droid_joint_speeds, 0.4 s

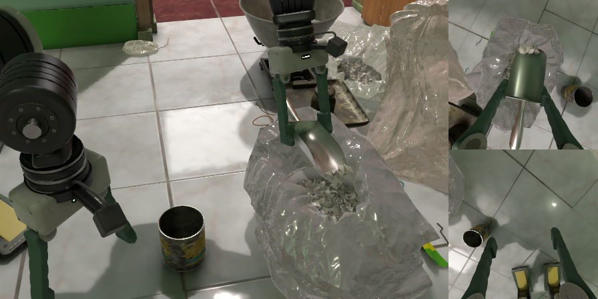R joints 49 -3 -50 86 4 -90 47, 433 24 239, 0 0 -100, 0 -100 0, 124. L joints 39 44 -11 83 -47 -25 35, 527 474 219, 31 -19 -93, -50 -86 1, 67. Torso joints 73. Camera 783 -181 719, -44 65 -62, 83 55 0

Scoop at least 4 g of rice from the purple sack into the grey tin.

[0.00, 0.00, 0.00, 0.00, 0.00, 0.00, 0.00, 0.00, -0.38, -0.03, 0.21, -0.05, 0.41, 0.70, -0.34, 0.52, 0.000]
